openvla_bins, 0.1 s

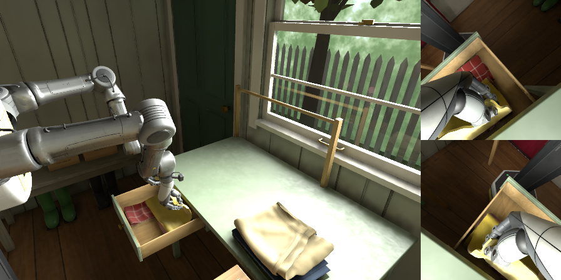R -135 283 1126, 52 52 68, -62 78 -12, 0, tips 19 50 132, 27 61 136, 7 60 136, -11 53 132. L -255 199 1291, 55 54 63, 66 -75 6, 0, tips 19 -50 132, 28 -62 136, 6 -60 136, -11 -53 132. Base. Camera 1598, -2 -89 -46

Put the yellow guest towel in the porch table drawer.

125 132 128 129 129 127 0 128 128 128 128 128 128 128 128 128 128 128 128 124 132 128 129 128 127 0 128 128 128 128 128 128 128 128 128 128 128 128 128 128 128
